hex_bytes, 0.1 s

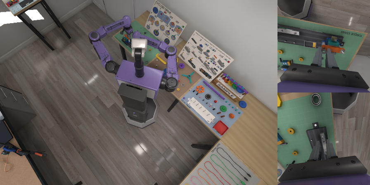R -56 1299 882, 0 100 0, -74 0 -68, 21. L -149 1265 1028, 0 100 0, -67 0 74, 17. Base. Camera 1374, -3 95 31, 100 4 0

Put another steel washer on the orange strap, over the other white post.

800800800800800800C6F7F87FB819800800800E7F800800800
